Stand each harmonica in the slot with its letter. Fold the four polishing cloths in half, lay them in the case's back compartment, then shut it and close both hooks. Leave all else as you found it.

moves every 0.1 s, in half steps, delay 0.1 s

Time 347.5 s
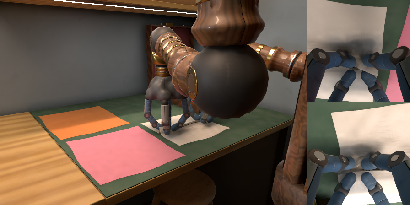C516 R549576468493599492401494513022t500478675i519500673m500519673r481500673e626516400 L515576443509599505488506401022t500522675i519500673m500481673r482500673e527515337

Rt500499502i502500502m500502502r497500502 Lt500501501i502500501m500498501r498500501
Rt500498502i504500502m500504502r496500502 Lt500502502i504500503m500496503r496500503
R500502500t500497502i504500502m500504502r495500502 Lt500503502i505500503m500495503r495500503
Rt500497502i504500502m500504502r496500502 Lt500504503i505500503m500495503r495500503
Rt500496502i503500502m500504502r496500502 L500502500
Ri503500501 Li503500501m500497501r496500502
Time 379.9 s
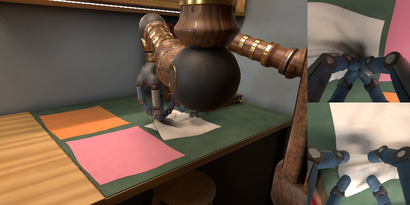C516 R540570472486599501402486511052t500464679i535500679m500536679r465500679e624516401 L508567448512599502488504401005t500513676i510501674m501489674r488498675e521516346

R502512490
R501510494498500500500
R502508498
R502508500
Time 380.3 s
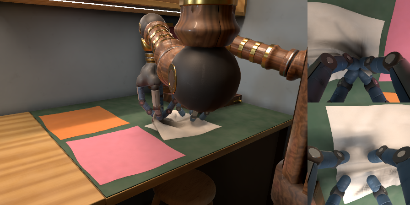C516 R540573471487599499402487511052t500464679i535500679m500536679r465500679e625516400 L508567448512599502488504401005t500513676i510501674m501489674r488498675e521516346

R500508498500500498500
hold
R500500498
hold
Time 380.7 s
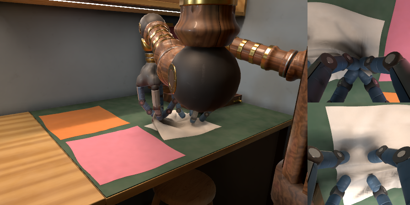C516 R540574471488599499401488511051t500465679i535500679m500536679r465500679e625516401 L508567448512599502488504401005t500513676i510501674m501489674r488498675e521516346

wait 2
R500502498
hold
Rt500499500
hold
R498502500
R498502502
R497502504498500500500t500499500
R495500507
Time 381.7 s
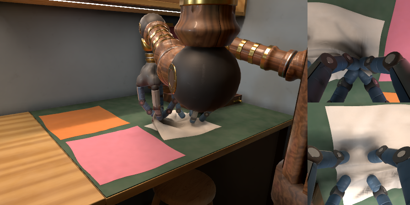C516 R540574471488599499401488512052t500464679i535500679m500536679r465500679e624516401 L508567448512599502488504401005t500513676i510501674m501489674r488498675e521516346

R493500509
R493502507
R493502507500500500500
R493502509498500500500
